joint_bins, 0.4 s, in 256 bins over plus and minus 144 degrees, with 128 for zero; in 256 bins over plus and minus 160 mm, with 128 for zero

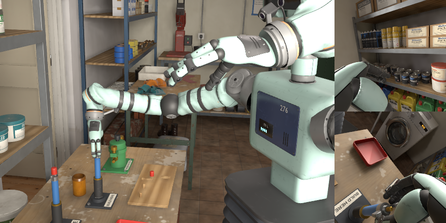R joints 40 55 -12 67 118 -117 -29, 497 -432 201, -8 -22 -97, 31 92 -23, 30, tips 12 18 104, 20 60 105, 6 61 105. L joints 16 123 13 113 107 -45 98, 465 305 610, 53 -52 -68, -83 -47 -29, 81, tips 13 10 103, 18 -89 104, 3 -89 105. Torso joints 334. Base. Camera 676 786 719, -32 -90 -29, -94 33 3

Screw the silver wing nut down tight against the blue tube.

121 132 127 141 110 145 168 91 128 128 128 128 128 128 128 128 128 128 128 128 128 128 128 128 255 128 128 128 128 128 128 128 128 128 128 128 128 128
